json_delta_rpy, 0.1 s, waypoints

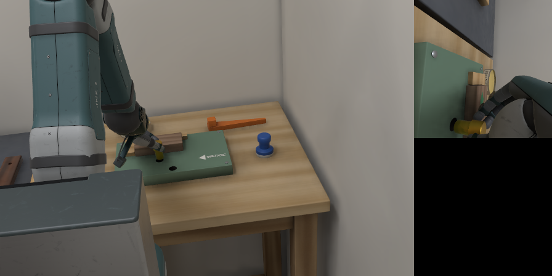R 563 -78 72, 37 -54 -76, 83 56 0, 19, tips 15 30 124, 21 63 126, 4 64 125. Base. Camera -573 -188 700, 88 -1 -48, -6 -99 -9

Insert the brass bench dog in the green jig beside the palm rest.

{"arm": {"position": {"x": -0.9, "y": 0.7, "z": -2.5}, "rotation": {"roll": 2.1, "pitch": 0.2, "yaw": -1.5}, "grip": 0.05, "thumb": {"thumb_x": 1.0, "thumb_y": 9.5, "thumb_z": -2.3}, "index": {"index_x": 0.0, "index_y": -6.6, "index_z": -2.0}, "middle": {"middle_x": 0.1, "middle_y": -2.0, "middle_z": -0.6}}, "base": {"forward": 0.5, "left": 0.0, "turn_left": 0.0}}
